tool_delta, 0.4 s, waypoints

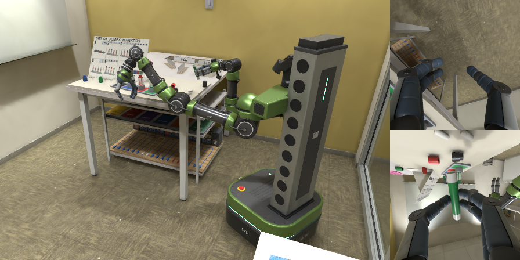R 24 527 1844, -94 33 10, -7 11 -99, 12, tips 0 -15 145, 12 14 147, -12 14 146. L -361 600 1584, 0 100 0, -80 0 -60, 44, tips 0 31 145, 12 -30 146, -12 -30 146. Base. Camera 1437, 1 45 89, 100 -2 0

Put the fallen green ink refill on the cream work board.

R495546541483539461488t500508497i500491497m500494498 L500500500500500500499t500500500i500501500m500500500 B500500500
